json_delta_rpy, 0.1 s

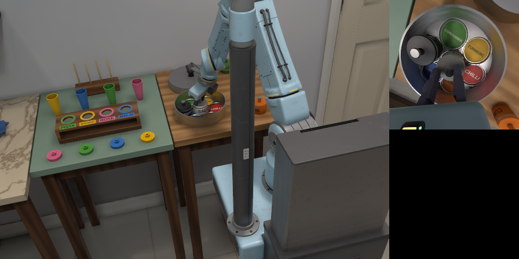R 499 172 922, 25 22 -94, 67 -74 0, 28. Base. Camera -740 396 1798, 77 -12 -63, -21 -97 -8

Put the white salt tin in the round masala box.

{"arm": {"position": {"x": 0.5, "y": -0.1, "z": 1.9}, "grip": 0.39}}
